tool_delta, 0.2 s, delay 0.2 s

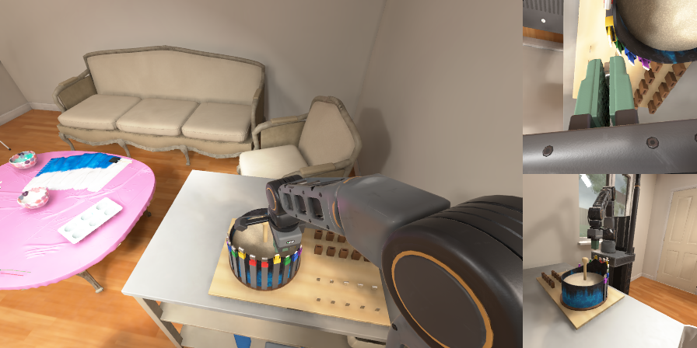R 52 544 343, 0 100 1, -23 -1 97, 5. Base. Camera 1574, 0 66 75, 100 0 0

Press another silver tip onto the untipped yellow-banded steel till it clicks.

R508502502500501500495 B500500500
